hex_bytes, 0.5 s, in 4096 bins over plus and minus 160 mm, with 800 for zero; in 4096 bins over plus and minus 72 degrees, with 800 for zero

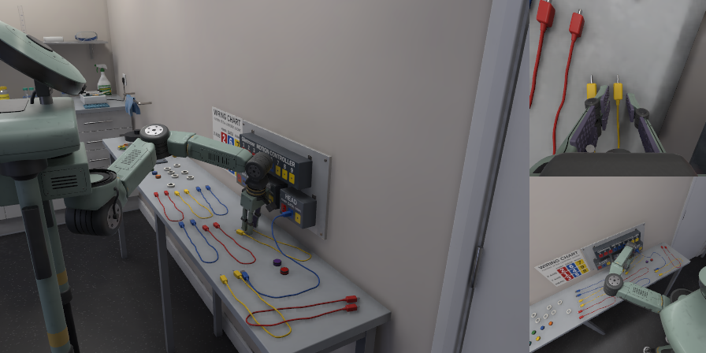R -40 653 1320, -11 96 27, 66 -14 74, 27. Base. Camera 678, 0 34 94, 100 -1 0

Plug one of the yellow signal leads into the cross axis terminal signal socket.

8058067F97FC7F7803FFC800800800
